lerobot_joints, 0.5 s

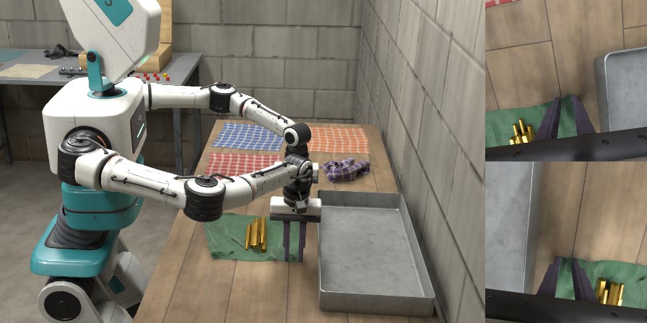R joints 82 22 -88 70 83 -86 -37, 557 -132 13, 0 0 -100, -100 9 0, 25. L joints 87 13 -98 59 91 -81 -49, 576 91 13, 0 0 -100, 100 -10 0, 25. Torso joints 333. Base. Camera 432 -1441 876, -1 91 -41, 100 1 0
{"right_j1.pos": 81.6, "right_j2.pos": 22.4, "right_j3.pos": -88.2, "right_j4.pos": 69.8, "right_j5.pos": 83.4, "right_j6.pos": -85.8, "right_j7.pos": -37.1, "right_grip.pos": 19, "left_j1.pos": 86.7, "left_j2.pos": 13.0, "left_j3.pos": -97.5, "left_j4.pos": 59.1, "left_j5.pos": 91.5, "left_j6.pos": -81.0, "left_j7.pos": -49.3, "left_grip.pos": 19, "t1.pos": 332.7, "forward.pos": 0.0, "left.pos": 0.0, "turn_left.pos": 0.0}

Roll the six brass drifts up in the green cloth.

{"right_j1.pos": 81.5, "right_j2.pos": 23.1, "right_j3.pos": -88.3, "right_j4.pos": 71.8, "right_j5.pos": 83.1, "right_j6.pos": -85.7, "right_j7.pos": -35.9, "right_grip.pos": 12, "left_j1.pos": 87.0, "left_j2.pos": 13.5, "left_j3.pos": -98.2, "left_j4.pos": 60.5, "left_j5.pos": 91.9, "left_j6.pos": -80.8, "left_j7.pos": -48.5, "left_grip.pos": 12, "t1.pos": 332.5, "forward.pos": -0.1, "left.pos": 0.0, "turn_left.pos": 0.0}
